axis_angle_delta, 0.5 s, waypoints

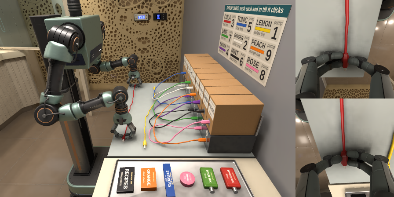R 298 -317 3, 0 -10 -100, 100 -2 0, 10, tips 0 -15 128, 12 12 130, -12 12 130. L 299 305 2, 1 10 -99, -100 7 0, 11, tips 0 16 129, 12 -12 130, -12 -12 130. Base. Camera 447 -993 592, -3 88 -47, 100 2 -3

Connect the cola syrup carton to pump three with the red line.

right position: 0.1 0.0 1.3; rotation: 0.99 0.11 -0.01 0.6; gripper: 0.0; thumb: 0.0 0.6 -0.2; index: 0.0 -0.5 -0.1; middle: 0.0 -0.5 -0.1
left position: 0.0 0.0 1.4; rotation: -0.99 -0.16 0.02 0.8; gripper: 0.0; thumb: 0.0 -0.3 -0.1; index: 0.0 0.3 -0.1; middle: 0.0 0.3 -0.1
base: 0.0 0.0 0.0
